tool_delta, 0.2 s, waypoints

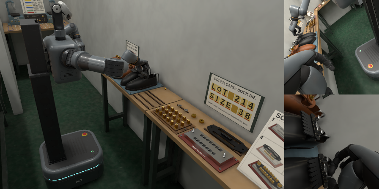R 49 609 1437, 50 86 -8, 38 -14 91, 1, tips 16 32 108, 25 54 109, 6 45 64, -14 43 57. L -529 609 1832, 2 100 1, -64 1 77, 45, tips 17 -4 124, 27 -88 125, 6 -44 75, -13 -40 66. Base. Camera 1485, 2 48 88, 100 -3 0

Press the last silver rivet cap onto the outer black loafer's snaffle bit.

R503498507501500500499t504512495i499488492m500500500r500500500 L499499500500500500499t500500500i500500500m500500500r500500500 B500500500
